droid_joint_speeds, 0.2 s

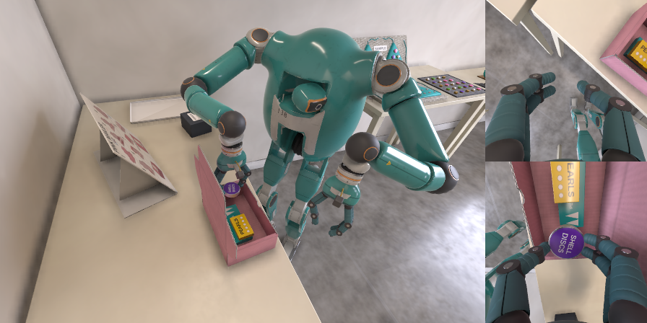R joints 73 31 -56 90 71 -99 100, 462 -50 113, 0 0 -100, 84 -54 -1, 47, tips 0 -32 146, 12 34 147, -12 31 147. L joints 39 50 -21 121 52 -105 139, 446 252 136, 31 -1 -95, 1 -100 2, 33, tips 0 26 145, 12 -24 146, -12 -24 146. Torso joints 484. Base. Camera 912 264 699, -64 -39 -66, -56 83 4

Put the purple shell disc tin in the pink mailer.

[0.04, -0.31, -0.12, -0.61, -0.17, 0.23, -0.27, 0.74, 0.000, 0.000, 0.000, 0.000, 0.000, 0.000, 0.000, 0.000, 0.000, 0.01, -0.01, -0.01, 0.00, 0.00, -0.01, 0.01, 0.74, 0.000, 0.000, 0.000, 0.000, 0.000, 0.000, 0.000, 0.000, 0.000, 0.000, 0.000, 0.000, 0.00]
